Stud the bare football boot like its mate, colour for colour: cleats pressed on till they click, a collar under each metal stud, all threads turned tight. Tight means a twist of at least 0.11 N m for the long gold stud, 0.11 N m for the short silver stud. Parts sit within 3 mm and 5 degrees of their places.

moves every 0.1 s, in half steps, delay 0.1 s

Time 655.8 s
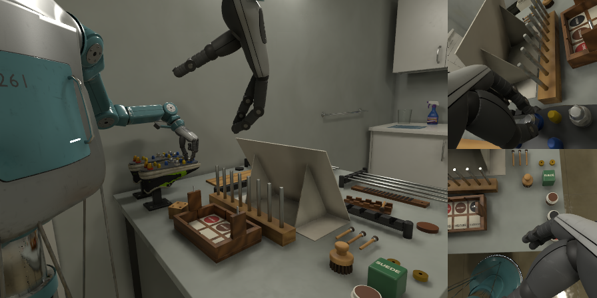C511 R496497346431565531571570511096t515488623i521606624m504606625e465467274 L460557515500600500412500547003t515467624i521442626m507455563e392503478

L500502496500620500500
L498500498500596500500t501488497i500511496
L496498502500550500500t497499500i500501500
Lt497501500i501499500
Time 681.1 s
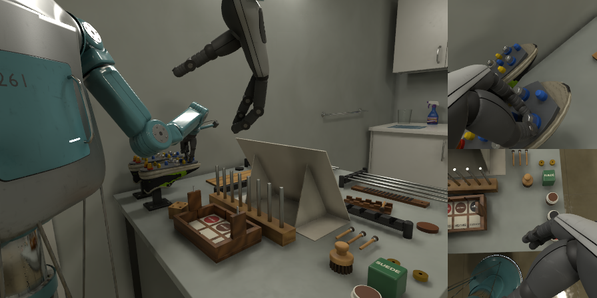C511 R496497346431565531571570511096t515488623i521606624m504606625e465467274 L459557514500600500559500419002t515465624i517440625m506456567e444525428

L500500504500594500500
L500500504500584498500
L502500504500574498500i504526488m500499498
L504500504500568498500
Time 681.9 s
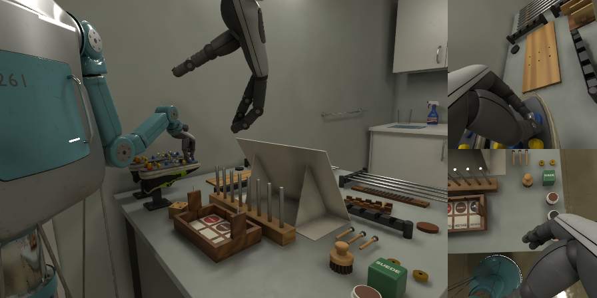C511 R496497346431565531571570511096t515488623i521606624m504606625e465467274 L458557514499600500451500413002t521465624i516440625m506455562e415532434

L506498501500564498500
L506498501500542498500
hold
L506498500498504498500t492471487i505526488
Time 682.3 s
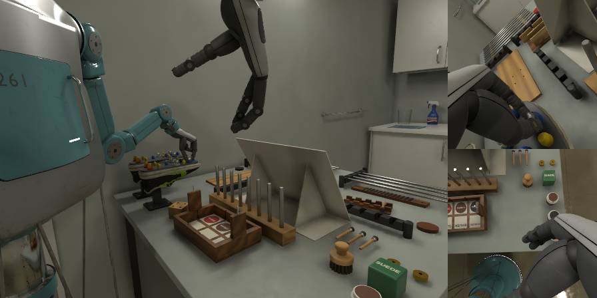C511 R496497347431565531571569511096t515488623i521606624m504606625e465467274 L458557515500600501420500440002t523465624i516441625m506455562e405530443

hold
hold
Lt495485495i503514495
Lt501500500i500501500
Lt500501500i500499500
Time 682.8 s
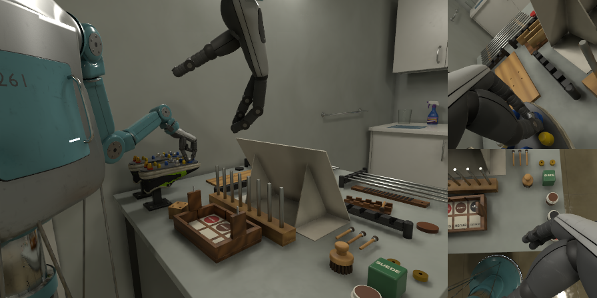C511 R496497346431565531571569511096t515488623i521606624m504606625e465467274 L458557515500600501419500441003t523465624i516440625m506455562e405530443

L506500500t500501500i500498500
Lt500501499
Lt500501500i500497500
Lt500503500
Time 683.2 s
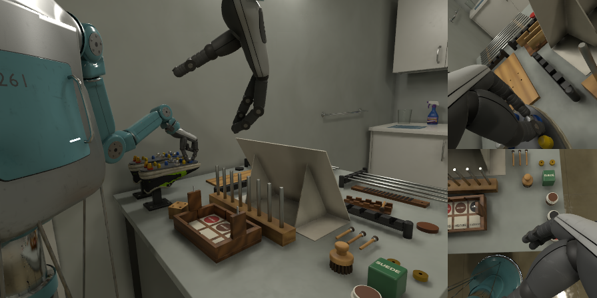C511 R496497346431565531571570511096t515488623i521606624m504606625e465467274 L459557515500600500419501442007t523469625i516438625m506455562e405530443

Lt500503500i500499500
Lt500501500
Lt497502500i500499500m500500502
Li500499500
Lt497502500
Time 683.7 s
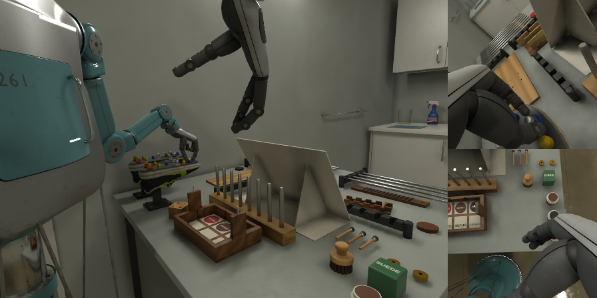C511 R496497346431565531571570511096t515488623i521606624m504606625e465467274 L459557515500600500419500441010t523471625i516436625m506455563e405530443

Lt498502500m500500502
Lt498502500
Lm500501501
L498496500m500501501
L498480500500498500500t498503500
L498464502500492500500
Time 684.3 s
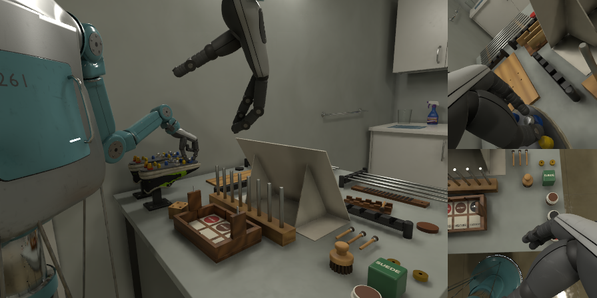C511 R496497346431565531571570511096t515488623i521606624m504606625e465467274 L459557515500600500419500441011t520471624i516435625m506456566e405530443

L495466506500474500500t499501500m500500502
L493478511500456500500t498499500
L493490511500446500500t497498500i499499500m500500502
L493494511500444502500m500500502
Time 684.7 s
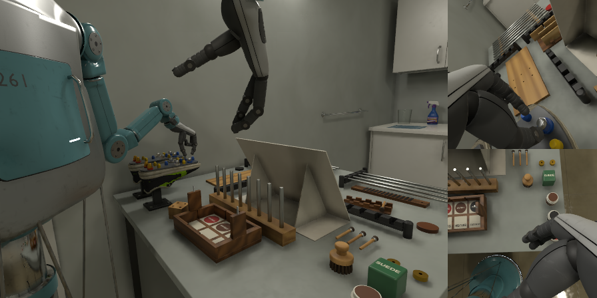C511 R496497346431565531571570511096t515488623i521606624m504606625e465467274 L458551516501600500431500428013t518474624i516435625m506456567e408530443

L491496511500444502500m500500502
L491496513500444500500t499500500m500500502
L491496513500444500500m500500502
L491498513500444500500m500500502
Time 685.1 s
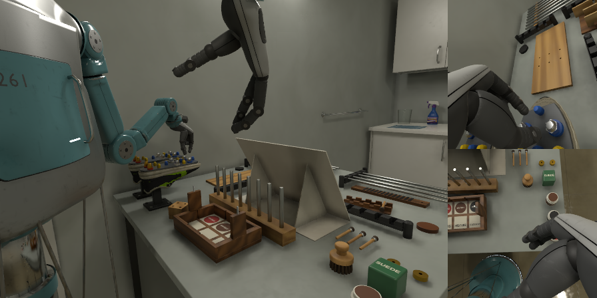C511 R496497346431565531571570511096t515488623i521606624m504606625e465467274 L456550519500600500465500406012t516472624i515434625m507456569e416531438

L491498513500444502500m500500502
L489498513500444502500m500500502
L489496513500444502500m500500502
L491498513500446500500m500500502
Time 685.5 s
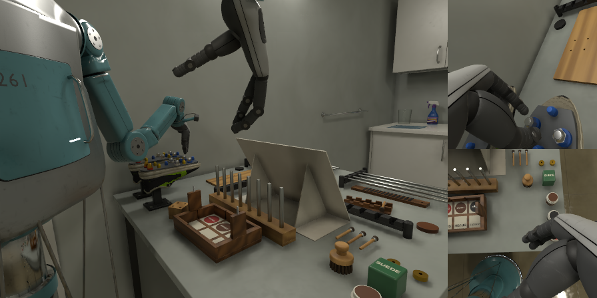C511 R496497346431565531571570511096t515488623i521606624m504606625e465467274 L454549521500600500505500400012t515472624i515434625m507457572e426530437

L489498515502448500500
L487500517502454502500m499500501
L491500513500472502500
hold
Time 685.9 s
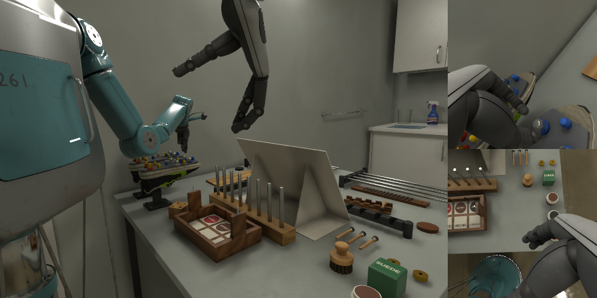C511 R496497346431565531571570511096t515488623i521606624m504606625e465467274 L452549524500600500541500409012t515472624i515434625m506457573e435526439

hold
hold
L498510498500506500500
L498522498500510500500
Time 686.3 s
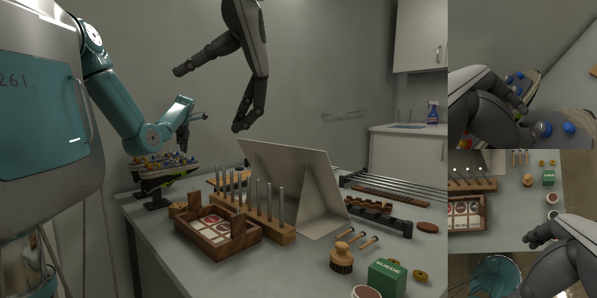C511 R496497346431565531571570511096t515488623i521606624m504606625e465467274 L452549525500600500545500411012t515472624i515434625m506457574e436526439

L498526498500508500500
L500524500
L500522500
L500518500
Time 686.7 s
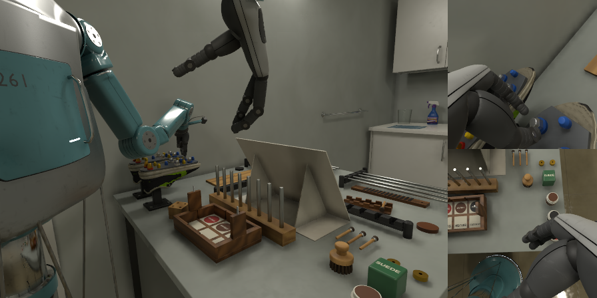C511 R496497346431565531571570511096t515488623i521606624m504606625e465467274 L451554525500600500541500409012t515472624i515434625m506457574e434527438

L500512500
L500506500
L500504500
hold
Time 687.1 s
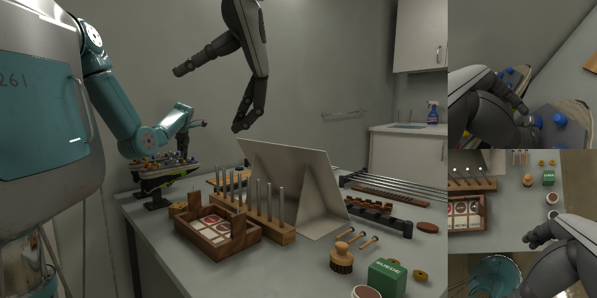C511 R496497346431565531571570511096t515488623i521606624m504606625e465467274 L451556525500600500541500409012t515472624i515434625m506457574e433528437

hold
hold
Lt500496500i501505500
hold
Lt500496500
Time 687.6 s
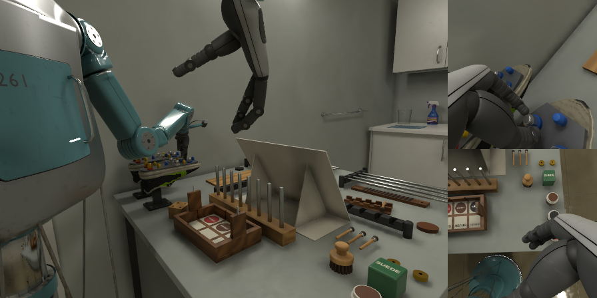C511 R496497346431565531571570511096t515488623i521606624m504606625e465467274 L451557525500600500541500409009t515470624i515436625m506457574e433528437

Lt500496500i500505500
Lt500496500
Lt500498499i500503499
Lt501490496i502510496m500500498
Lt501482494i503517493m501500497
L500500500500524500500t502480493i503519492
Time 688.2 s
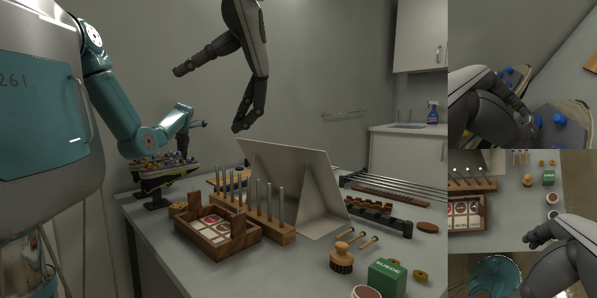C511 R496497346431565531571570511096t515488623i521606624m504606625e465467274 L451557525500600500541500409004t516467624i516440625m506457573e433528437

L500498502500564500500m500500497
L498498502500594500500m500500497e409522512
L498498504500606500500m500500497
L500498504500608498500m500500497
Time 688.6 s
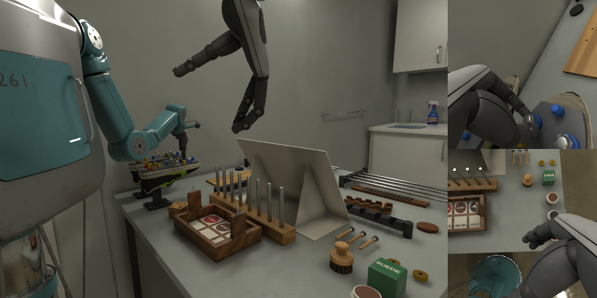C511 R496497346431565531571570511096t515488623i521606624m504606625e465467274 L451557525499600500504500400003t516467624i516441625m506456569e423530438

L500498504500606498500
L500498502500606498500t501480493m500500497
L500498502500608498500
L502498504500608498500i503518493m500500497e452454578
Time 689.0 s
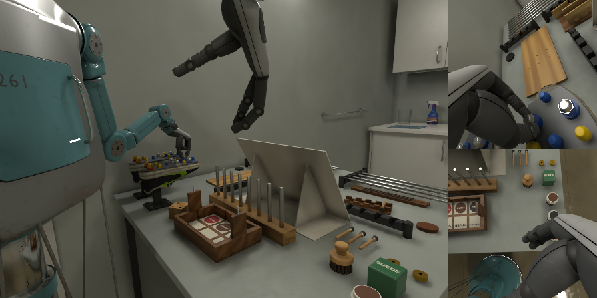C511 R496497346431565531571570511096t515488623i521606624m504606625e465467274 L451557525499600500433500426003t516467624i516441625m507456566e403529448

L502498504500606500500
L502498502500606500500
L502500502498608500500m500499499
L502498502498584498500t500490497i502509497
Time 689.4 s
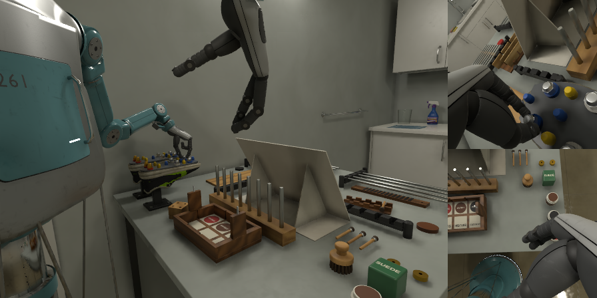C511 R496497346431565531571570511096t515488623i521606624m504606625e465467274 L452557525499600501400499493003t516467624i516441625m507456564e396518464

L500498502500542498500t500501500i500501500m500500501
L500498502500512500500i500499500m500501501
Lt499501500i499499500
Lt499502500i500498500
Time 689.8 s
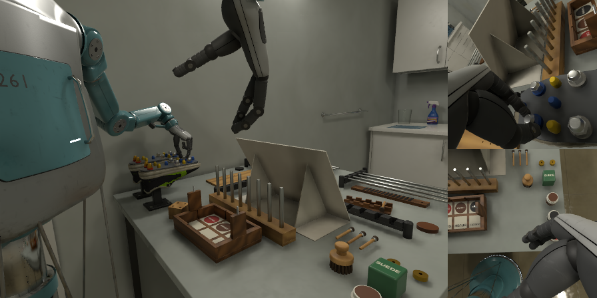C511 R496497346431565531571570511096t515488623i521606624m504606625e465467274 L452557525500600500405500531006t517468624i516439625m507456564e399510473

L500500502500500500500t499503500i500498500
L500500500i500498500
Li500498500m500500502
Li500498500
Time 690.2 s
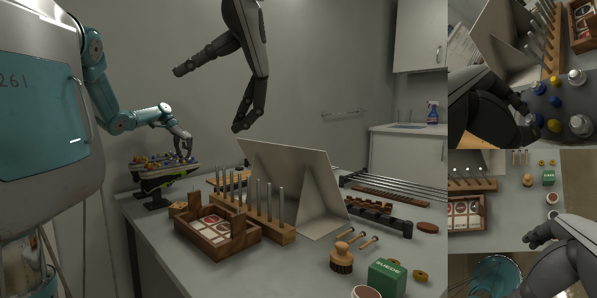C511 R496497346431565531571570511096t515488623i521606624m504606625e465467274 L452556526500600500405500531009t516471624i516437625m507456564e399510474

Lt499501500m500500506
L500498500500476500500
L500492500500436500500i499499500e482544449
L498490500500404500500m500500502e482562425
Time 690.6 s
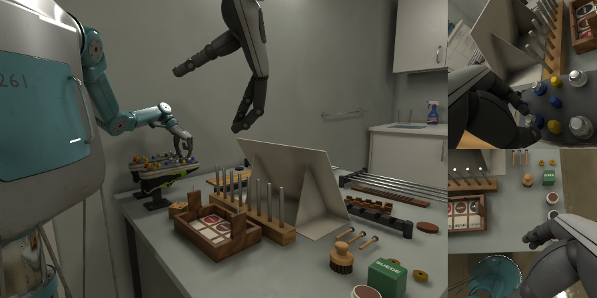C511 R496497346431565531571570511096t515488623i521606624m504606625e465467274 L452556525500600500403500525011t516472624i516435625m507457569e398511472

L498490500500392500500m499500502e493562416
L498494498500390500500m499500502e511556419
L500498500500392500500m500500502
L500500500500392500500m500500502
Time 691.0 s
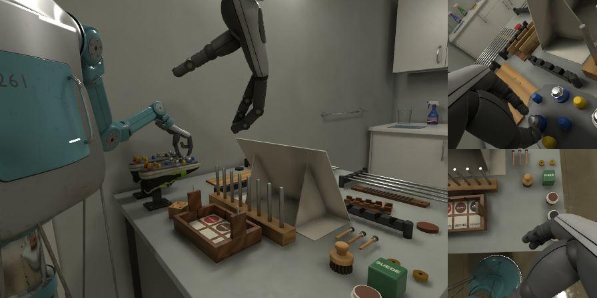C511 R496497346431565531571570511096t515488623i521606624m504606625e465467274 L451555525500600500411500454012t515472624i515434625m506457572e397524456

L500500498500392500500m500500502e575532436
L500500498500390500500
L500502498500390500500
L500502498500390502500
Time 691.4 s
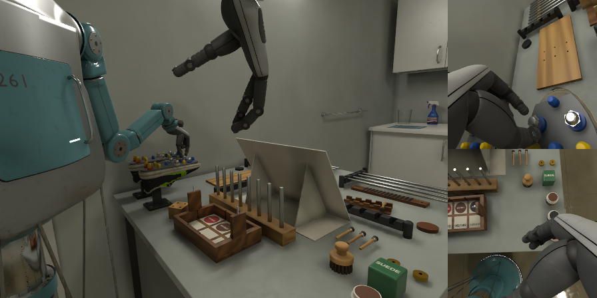C511 R496497346431566531571569511096t515488623i521606624m504606625e465467274 L451554525501600499469500405012t515472624i515434625m506457574e411530443

L502502498500392502500
L502500500500392502500
L502502500498392502500e592458524
L502506500498390502500
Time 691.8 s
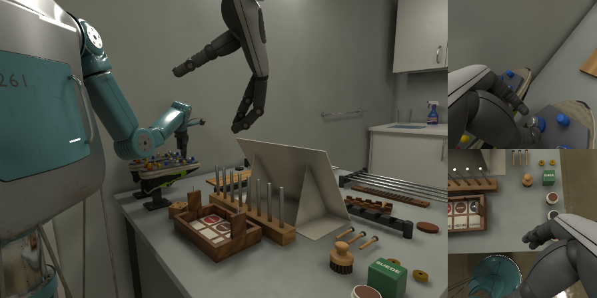C511 R496497346431565531571569511096t515488623i521606624m504606625e465467274 L451555525501600500546500411012t515472624i515434625m506457574e433528439

L502512500498390502500
L502510498500416502500
L500504498500458502500
L498500500500488502500
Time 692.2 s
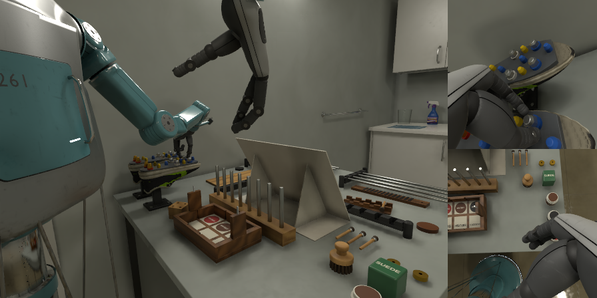C511 R496497346431565531571570511096t515488623i521606624m504606625e465467274 L452556525501600500593499464012t515472624i515434625m506457574e448516447

hold
hold
hold
hold
